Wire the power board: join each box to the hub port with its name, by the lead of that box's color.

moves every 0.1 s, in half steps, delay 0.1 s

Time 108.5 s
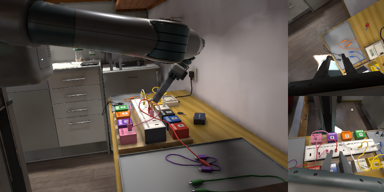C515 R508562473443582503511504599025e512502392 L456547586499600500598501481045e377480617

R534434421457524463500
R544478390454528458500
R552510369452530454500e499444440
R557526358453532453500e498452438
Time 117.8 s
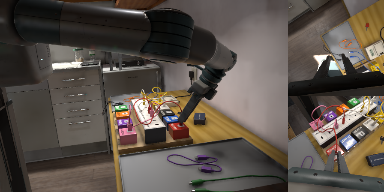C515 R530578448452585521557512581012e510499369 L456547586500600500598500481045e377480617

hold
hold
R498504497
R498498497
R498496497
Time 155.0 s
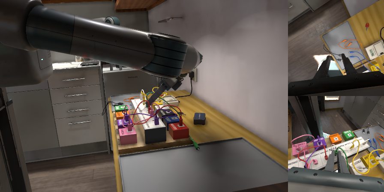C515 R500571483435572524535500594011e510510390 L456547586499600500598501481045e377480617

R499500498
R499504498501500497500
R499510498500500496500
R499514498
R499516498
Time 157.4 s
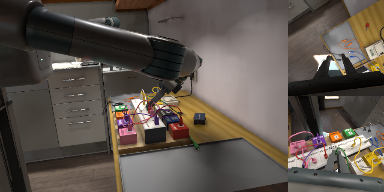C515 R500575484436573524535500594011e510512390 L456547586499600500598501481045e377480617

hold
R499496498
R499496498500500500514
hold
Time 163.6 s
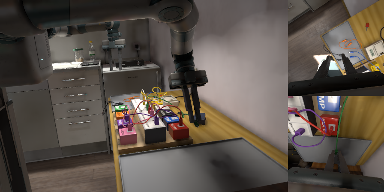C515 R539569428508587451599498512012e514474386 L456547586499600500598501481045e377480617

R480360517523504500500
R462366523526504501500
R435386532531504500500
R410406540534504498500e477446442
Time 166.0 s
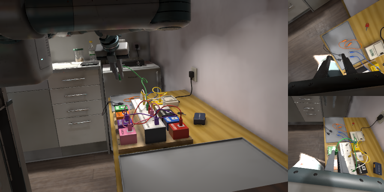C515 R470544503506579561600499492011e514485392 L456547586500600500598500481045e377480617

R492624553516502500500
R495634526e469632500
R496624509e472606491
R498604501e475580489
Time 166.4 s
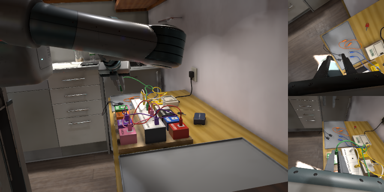C515 R469561514506572569600501491011e511508396 L456547586500600500598501481045e377480617

R497568499e484550493
Re491526496
hold
R498502497
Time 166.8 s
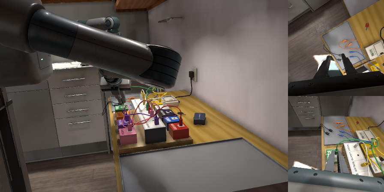C515 R469575515506572569600500491011e507519395 L456547586499600500598501481045e377480617

hold
hold
R499504498503500501500
R497510499504500500500
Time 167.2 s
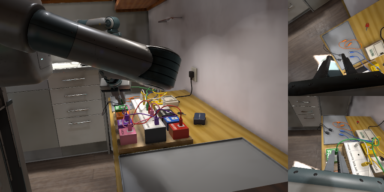C515 R469575515506572569600500491011e507519395 L456547586499600500598501481045e377480617

R497516499
R499516498
R498516497
R498516497
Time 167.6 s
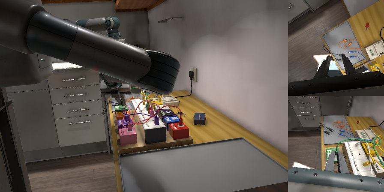C515 R469577515506570571600500491011e506522393 L456547586499600500598501481045e377480617

hold
hold
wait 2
R497510495
R498514497
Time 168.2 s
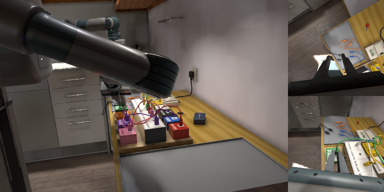C515 R469578515506569572600500491011e505524393 L456547586499600500598501481045e377480617

R498516497
R498516497
R498516497
R498516497
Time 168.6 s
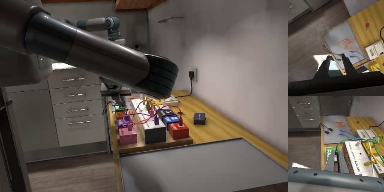C515 R469579515506569572600500491011e505524392 L456547586500600500598501481045e378480617

hold
hold
R498506497
R498498497
R498496497e510480513
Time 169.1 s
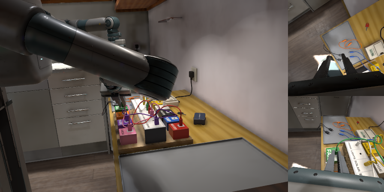C515 R469579515506569572600500491011e505525392 L456547586500600500598501481045e378480617

hold
hold
R498496497
hold
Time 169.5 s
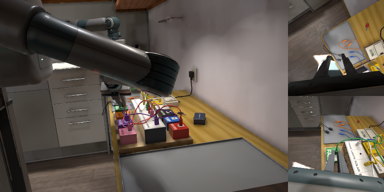C515 R469579515506570571600500491011e506523393 L456547586499600500598500481045e377480617

hold
R498496497500500500514
hold
hold
hold
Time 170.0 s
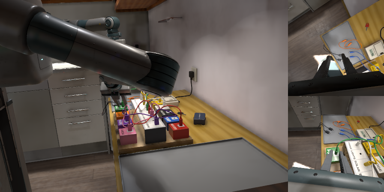C515 R469579515506570571600500491025e506523393 L456547586500600500598500481045e377480617

hold
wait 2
R497474483 L505510501500512493500
R497448467 L515524505502528487500
R496414458500498500500 L524542509504544479500
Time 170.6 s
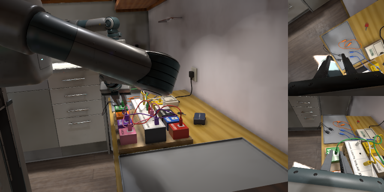C515 R469578514506570571600500491025e506522393 L457548586501600500598499478045e377480617

R495392461498498501500e530408484 L531552512507556473500
R501374467496496500500 L536558513510562471500
R507370465492496502500 L537560515512564469500
R525390441489494502500 L537560515514564468500
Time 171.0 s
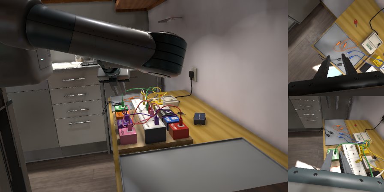C515 R469561508505571570600500492025e510510390 L462556588515599501586488450045e373482616

R542420410489492504503 L537560515517564469500
R555456381489490504500 L537558515521564469500
R562478370489490504500e482406350 L536558513524564470500
R563490364489490504500 L536560513527562467500
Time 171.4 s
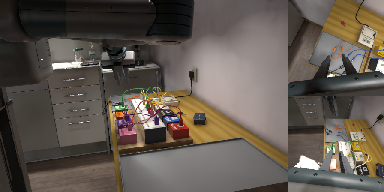C515 R476548494501576565600502496028e513490378 L468567591532595502560481422045e369482616

R566494365489492504504 L534564514528560469500
R566494365489492504500 L529568513531558470500
R566496365489492504500 L522570510534556471500
R567498362488490503500e439452378 L512566504530550473500
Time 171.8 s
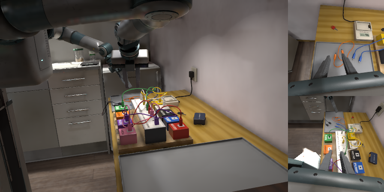C515 R486548473496580560600504501032e507478353 L474577594548588503528488405045e367484615

R567498362488490503504e437464386 L504558500526540477500e514506501
R564498362489490504500e433478396 L501538497517526485500e512506500
R565498363489490504500e434492405 Le509506499
R565496363489490504500e436500412 L499504498
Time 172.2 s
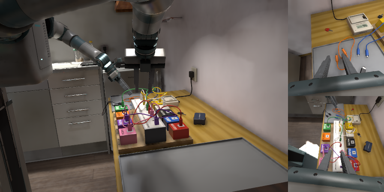C515 R498548451492583555600506506036e497471333 L475587594559581503506499400045e369484616

R565496363489490504503e440504424
R564498362489490504500e446506437 Le503504501
R564500362489490504500e453510449
R564498362489490504500e458508457 Le500508500
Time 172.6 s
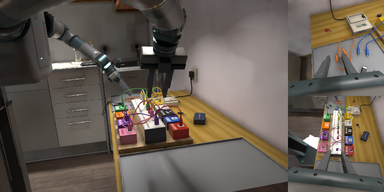C515 R509547429487586549599509510039e486472320 L475587594559581503505500400045e369484616

R565496363489490504504e466506467 L499496498
R565498363489490504500e474504476
R567498362489490504500e480502482
R567498362489490504500e490498492
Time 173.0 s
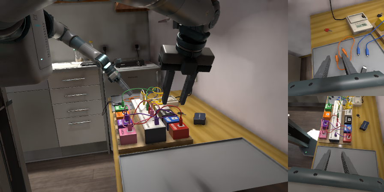C515 R521547404481588543598513516043e478473312 L475587594559581503505500400045e369485616

R564498366489490504503
R556496383490490503500
R545498403490492503500
R529498439
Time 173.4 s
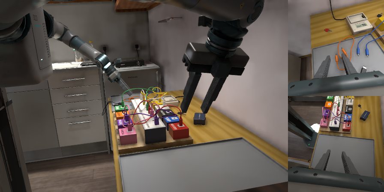C515 R530547386477589538597517520046e477473311 L475587594559581503505500400045e369485616

R515498467
hold
hold
hold
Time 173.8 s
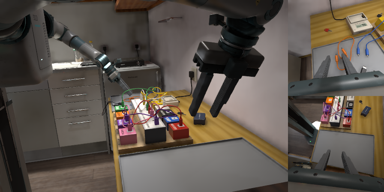C515 R533547381475590536596518521046e478474311 L475587594559581503505500400045e369485616

hold
hold
R498500501
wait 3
L499514498500500500476
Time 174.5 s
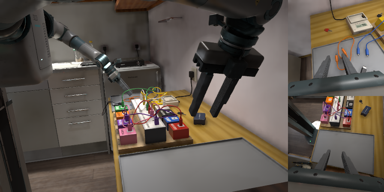C515 R533547381476590535596518521046e478473312 L475587594559581503505500400045e369485616

L499530498
L499538498
L499536498
L499524498
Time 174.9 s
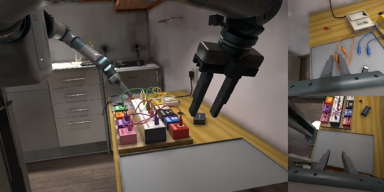C515 R533547381476590535596518521046e478473312 L475591594559581503505500400021e371486616

L497512499
hold
hold
hold
L499498498500500500479
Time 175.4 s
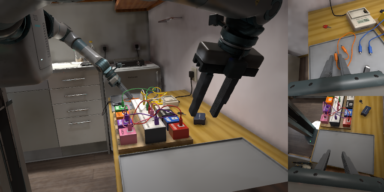C515 R533547381476590535596518521046e478473312 L475594594559581503505500400021e373486616

hold
hold
hold
hold
hold
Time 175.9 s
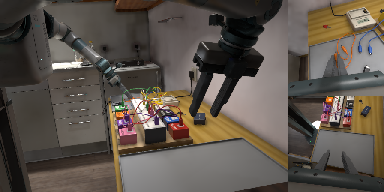C515 R533547381476590535596518521046e478473312 L475594594559581503505500400011e373486616

L498468501499498503500
L500438500495498508500
L501410495489496513500
L499402487485494521500
R497500499 L504402467480492528500
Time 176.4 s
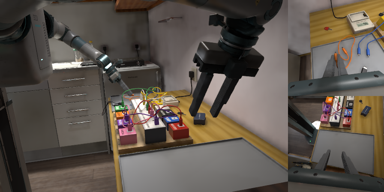C515 R533547381476590535596518521046e478473312 L475587594556583502506498400011e370485616

L512412430473490540500
L520424393467486550500
L524438369465484558500
Re505500504 L524446357467484562500e674486503
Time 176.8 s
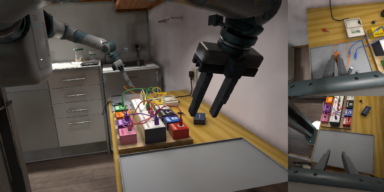C515 R533547381476590535596518521046e478474312 L478571583537593492515485402011e380484617

L527450354468482563500e687480493
L526450352470482562500e690476479
Re505500504 L527450354472482563500e688478464
L526450352474482565500e687484451
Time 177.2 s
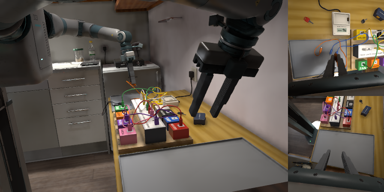C515 R533547381476590535596518521046e478473312 L482564563509597478530477407011e402481616

Re505498504 L527450354476482565500e682488438
L528448353476482565500e673494427
L528450353479482566500e665504418
L527462358480484568500e655518409
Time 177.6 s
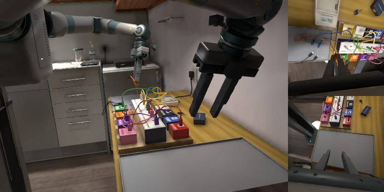C515 R533547381476590535596518521046e478473311 L487557540477591465547478414011e431479608

L523492372483484569500e642540403
L518534398485486565500e624564403
L510576436488488554500
L508598470490492541500
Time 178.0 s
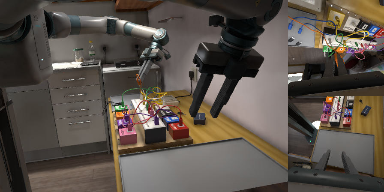C515 R533547381476590536596518521046e478473311 L491554519449572453560491421011e454483593

L510592494495496526500
L515566502497498514500
L513536502
L505518501501500502500
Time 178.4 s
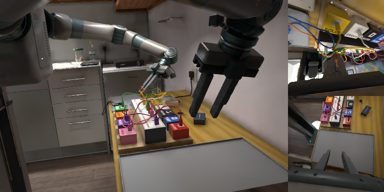C515 R533547381476590535596518521046e478473311 L494568515438559448564500423011e463496583

hold
hold
hold
L497506502
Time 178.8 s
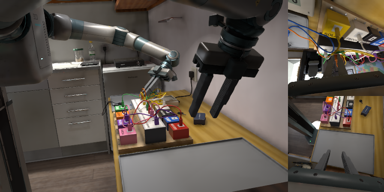C515 R533547381476590536596518521046e478473311 L495570515437558448564501423011e464498581

L498514504500500496500
L498518504
L498520504
L497518502
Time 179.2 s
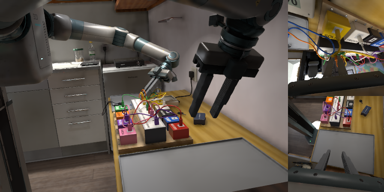C515 R533547381476590536596518521046e478473311 L495572515438559448564500423011e464499581

L497518502
hold
hold
hold
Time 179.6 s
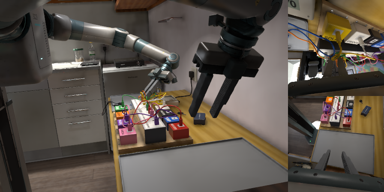C515 R533547381476590536596518521046e478473311 L495573515437558448564500423011e464500581

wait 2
L497510502
L497512502
L497514502
L497516502
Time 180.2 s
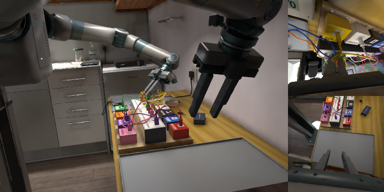C515 R533547381476590536596518521046e478473311 L495574515437558448564500423011e464500581

L498516501
L498516501
hold
hold
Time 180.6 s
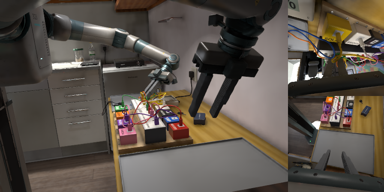C515 R532547381476590536596518521046e478473311 L495574515437558448564500423011e465501580

L497508502
L497500502
L497498502
hold
hold
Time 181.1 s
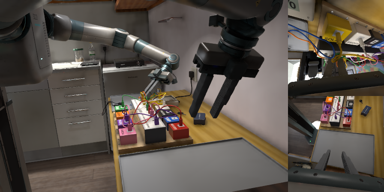C515 R533547381476590536596518521046e478473311 L495574515437558448564500423011e464501581

hold
hold
hold
hold
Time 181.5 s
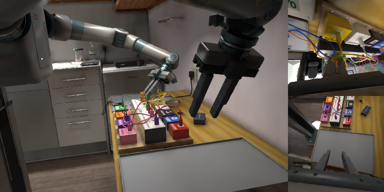C515 R533547381476590536596518521046e478473311 L495574515438559448564500423011e464500581

hold
L498498504
hold
hold
L498498504500500500514
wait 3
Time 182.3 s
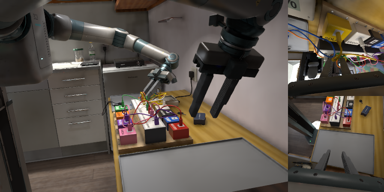C515 R533547381476590536596518521046e478473311 L495574516438559448564500423025e464500582

L497500502
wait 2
L510480513e510488494
L524458525e512476493
L537432534e520464490
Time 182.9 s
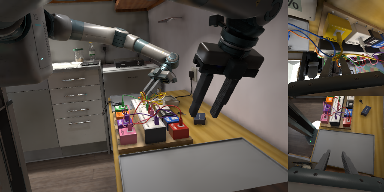C515 R533547381476590536596518521046e478473311 L495573517438559448564500423025e464500581

R498496501 L540416536500498500500
L531398533502496499500
L516390535503490498500
L492416556505486497500
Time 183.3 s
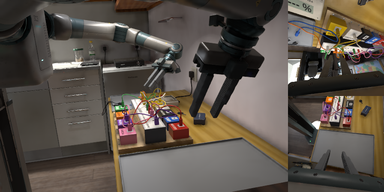C515 R533547381476590536596518521046e478474311 L501559522439560448565500424025e465493582

L471458587506480494500e435464567
L457502612508478493500
L453526624506478494500
L451538625507478496500
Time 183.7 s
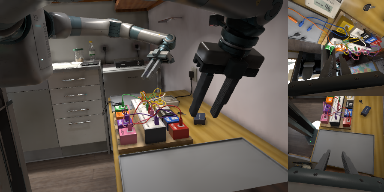C515 R533547381476590536596518521046e478473311 L498553535447563444573501432025e456486592

L451542625507478496500
L451542625507478496500e420510550
L450546623504478495504e423506543
L454556618504476495500e433514536
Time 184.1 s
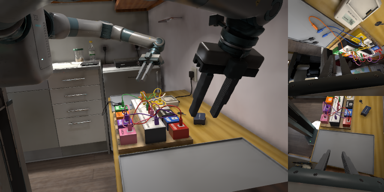C515 R533547381476590536596518521046e478473311 L490559556456566440581501441025e441487602

L457572607504476495510
L467594585505478497500
L474610562503480498507
L487610536503484498500
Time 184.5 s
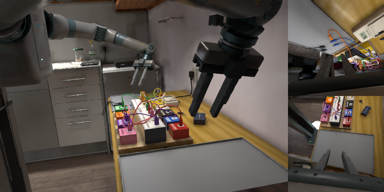C515 R533547381476590536596518521046e478473311 L484572572465568436588500452046e430490607

L492594519
L497560507502494499500
L498530501
L497510499
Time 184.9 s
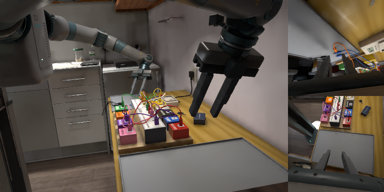C515 R533547381476590535596518521046e478473311 L483586576469569434591500458046e430498606

hold
hold
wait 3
L500496496
hold
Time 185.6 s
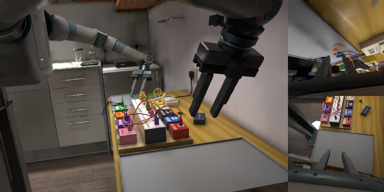C515 R533547381476590535596518521046e478473311 L483587576470569434591500458046e430499606

hold
hold
hold
L499512498500490500476
L498526497500482500500
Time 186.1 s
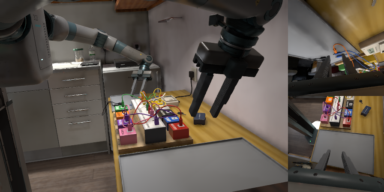C515 R533547381476590535596518521046e478473311 L483587575470569434591500458046e430499606

L496538498500482500500
L496538498499488498500e502516496
L497528499
hold
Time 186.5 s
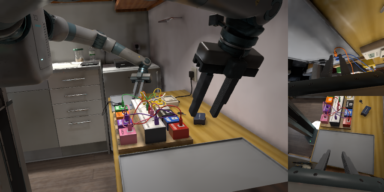C515 R533547381476590535596518521046e478473311 L483592575475569432594500466022e428501607

hold
hold
hold
L499498498502500499478
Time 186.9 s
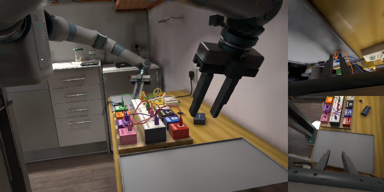C515 R533547381476590536596518521046e478473311 L483594575476569431594499467022e428501606

hold
hold
hold
L498498501
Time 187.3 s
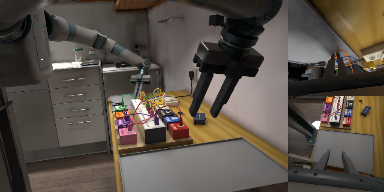C515 R533547381476590535596518521046e478473311 L483594575476569432594499467011e428501607

hold
hold
hold
L499470498503500501500
L497438499507500500500
